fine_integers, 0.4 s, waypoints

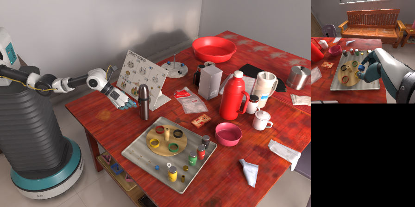R 776 -379 326, 56 32 -77, 50 -87 0, 16, tips 15 25 124, 15 68 126, 7 45 64, -10 42 58, -22 41 52. Base. Camera 808 -1345 1124, 7 77 -64, 100 -9 0
77596,-37911,32627,-27012,-7137,-9822,1624,1483,2511,12410,1510,6790,12559,669,4481,6411,-991,4196,5751,-2177,4148,5188,0,0,0

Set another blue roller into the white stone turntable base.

77689,-37959,32563,-27009,-7127,-9810,101,1588,3229,12295,1586,6162,12376,670,4483,6402,-998,4211,5735,-2146,4150,5180,-404,8093,-604
